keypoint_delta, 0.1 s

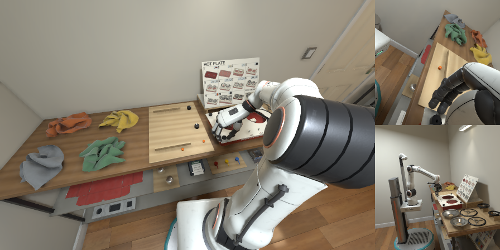R 200 529 432, 1 100 0, -100 1 -5, 28, tips 19 40 177, 34 89 178, 9 89 178, -14 58 93, -30 56 85. Base. Head -5 45. Camera 621, 0 71 71, 100 0 0

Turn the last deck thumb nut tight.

R514499489495501500504500500t503503499i500500500m500500500r500500500l500500500 B500500500 E500499
